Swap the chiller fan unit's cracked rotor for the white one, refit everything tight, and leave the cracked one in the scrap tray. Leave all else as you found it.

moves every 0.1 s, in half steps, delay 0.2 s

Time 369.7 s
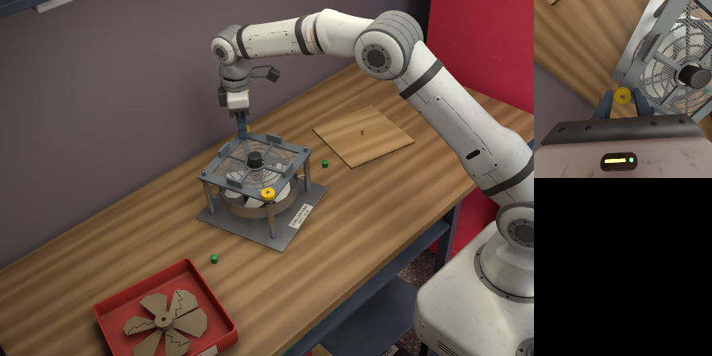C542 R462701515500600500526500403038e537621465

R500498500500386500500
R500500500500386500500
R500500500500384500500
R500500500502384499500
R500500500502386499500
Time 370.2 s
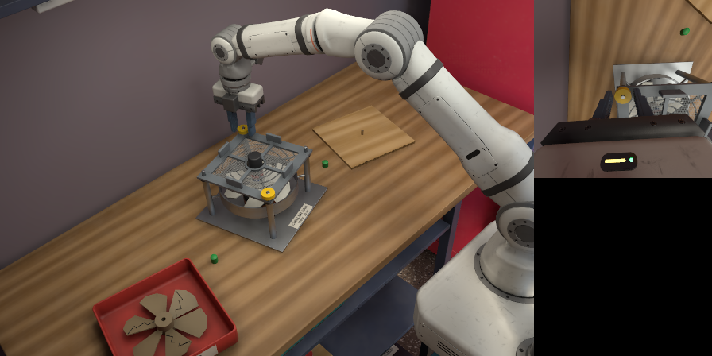C542 R462701515500600500596500473038e537622465

R501498497500386500500
R500498500500386500500
R500500500500386500500
R500500500500386500500
R502500499500384500500
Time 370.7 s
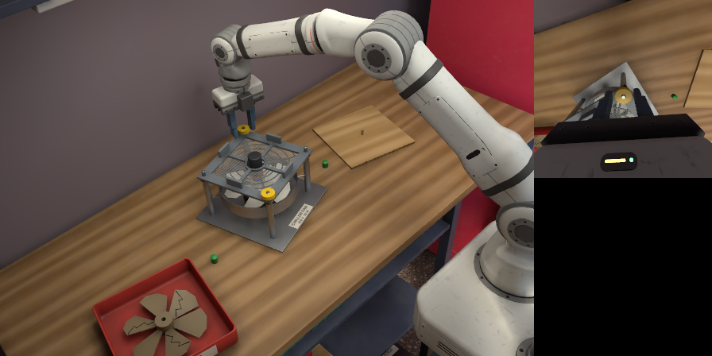C542 R462701515500600500566500575038e537621465

R502500499500384500500
R500500500500386500500
R500500500500386500500
R500498500500386500500
R500498500502386499500
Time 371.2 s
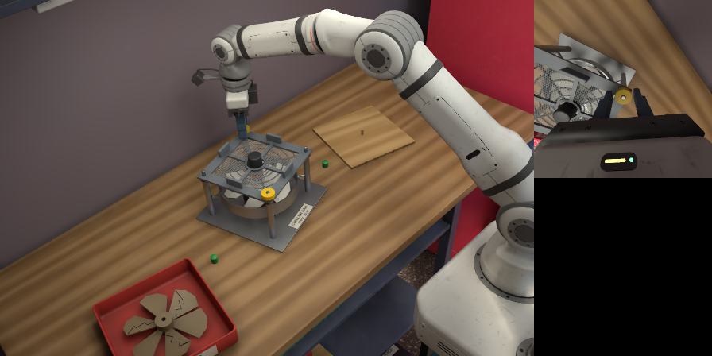C542 R462701515500600500469500595038e537622465

R500500500503386501500
R499500498500384500500
R502498499500386500500
R500500500500410500500
R500500500500454500500
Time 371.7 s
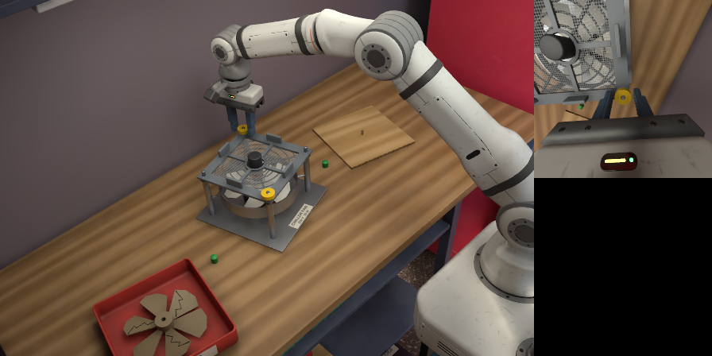C542 R462701515500600500403500523038e537621465

hold
hold
R502498499500500500479
hold
R500500500
hold
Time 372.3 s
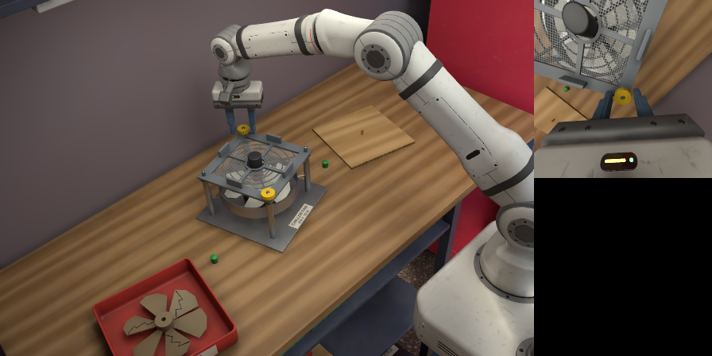C542 R462701515500600500401500512035e537621465

hold
hold
R500500500500524500500
R500500500500566500500
R500500500500598500500
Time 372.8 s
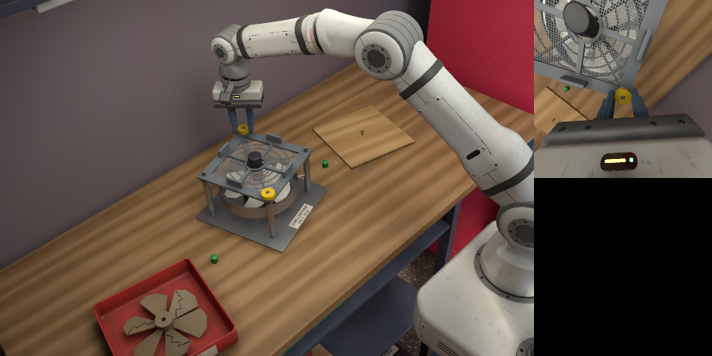C542 R462701515500600500402500517028e537621465

R500500500500608500500
R500500500500610500500
R500500500500610500500
R500500500500610500500
R502500499500610500500
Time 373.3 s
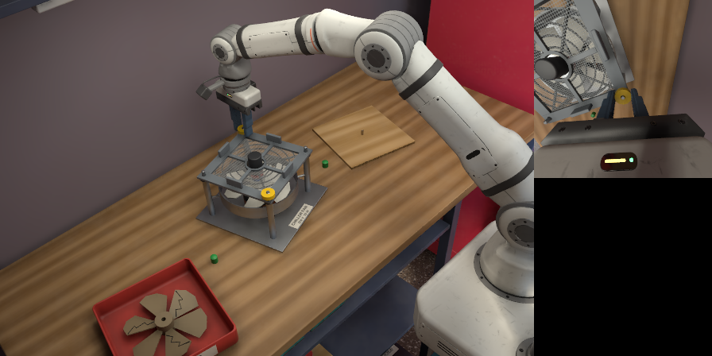C542 R462701515500600500447500585028e537621465

R501500497500610500500
R501500497500610500500
R501500497500610500500
R501500497498610501500
R501500497498608501500
